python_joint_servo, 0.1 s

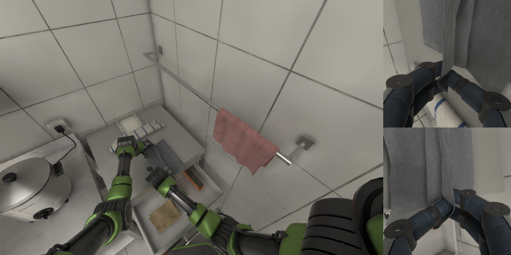R joints -44 11 85 -6 -77 88, 534 63 314, 68 -34 -65, 35 -63 69, 0, tips 0 -2 145, 12 6 148, -12 4 148. L joints 3 25 64 2 -73 -51, 730 176 313, 62 -49 -61, -32 56 -77, 0, tips 0 4 146, 12 -5 148, -12 -5 148. Torso joints 723. Base. Head -8 48. Camera 112 -9 1140, 66 -9 -75, -14 -99 0
right.servo_j([-0.769, 0.186, 1.475, -0.102, -1.338, 1.538])
right.gripper.move(0.000)
right.move_thumb(0.000, -0.002, 0.145)
right.move_index(0.012, 0.006, 0.148)
right.move_middle(-0.012, 0.004, 0.148)
left.servo_j([0.044, 0.431, 1.113, 0.028, -1.269, -0.888])
left.gripper.move(0.000)
left.move_thumb(0.000, 0.004, 0.146)
left.move_index(0.012, -0.005, 0.148)
left.move_middle(-0.012, -0.005, 0.148)
torso.move(0.723)
base.move(0.000, 0.000, 0.000)
head.move(-0.139, 0.838)

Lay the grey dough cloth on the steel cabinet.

right.servo_j([-0.770, 0.182, 1.476, -0.102, -1.338, 1.539])
right.move_thumb(0.000, 0.014, 0.136)
right.move_index(0.012, -0.010, 0.140)
right.move_middle(-0.012, -0.012, 0.140)
left.servo_j([0.043, 0.437, 1.106, 0.023, -1.266, -0.886])
left.move_thumb(0.000, -0.014, 0.136)
left.move_index(0.012, 0.013, 0.140)
left.move_middle(-0.012, 0.011, 0.140)
head.move(-0.142, 0.838)
